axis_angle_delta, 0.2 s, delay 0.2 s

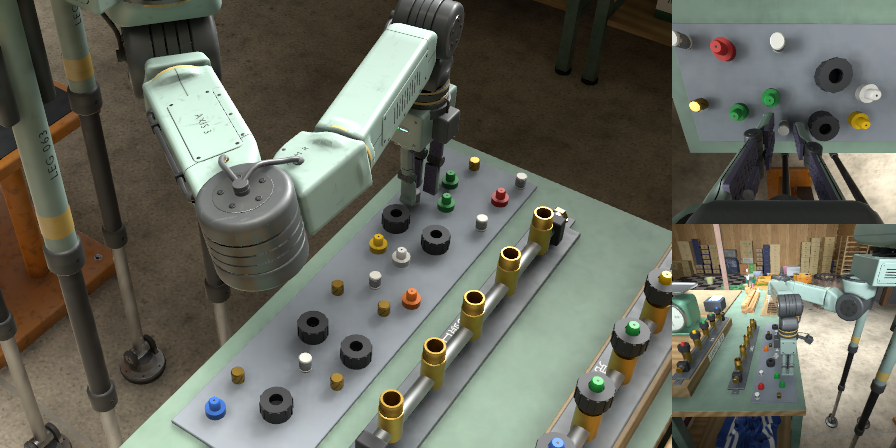R 492 153 36, 0 0 -100, 0 -100 0, 24. Camera 985 -719 916, -42 59 -69, 82 58 0

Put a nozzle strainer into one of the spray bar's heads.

position: 0.0 0.0 0.0; gripper: 0.9
